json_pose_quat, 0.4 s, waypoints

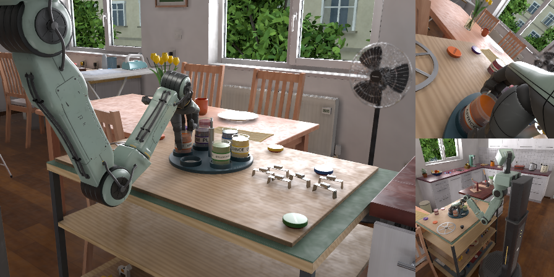R 622 144 80, 15 9 -98, 84 52 17, 72, tips 19 10 149, 31 101 150, 8 101 150, -13 49 75. Base. Camera -305 -811 457, 71 65 -27, 67 -74 1
{"arm": {"position": [0.622, 0.144, 0.080], "rotation": [0.041, 0.485, 0.870, 0.076], "gripper": 0.072, "thumb": [0.019, 0.010, 0.149], "index": [0.031, 0.101, 0.150], "middle": [0.008, 0.101, 0.150], "ring": [-0.013, 0.049, 0.075]}, "base": [0.000, 0.000, 0.000]}

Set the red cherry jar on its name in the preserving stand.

{"arm": {"position": [0.628, 0.146, 0.130], "rotation": [0.043, 0.491, 0.867, 0.077], "gripper": 0.071, "thumb": [0.019, 0.011, 0.149], "index": [0.031, 0.102, 0.150], "middle": [0.008, 0.102, 0.150], "ring": [-0.013, 0.049, 0.079]}}
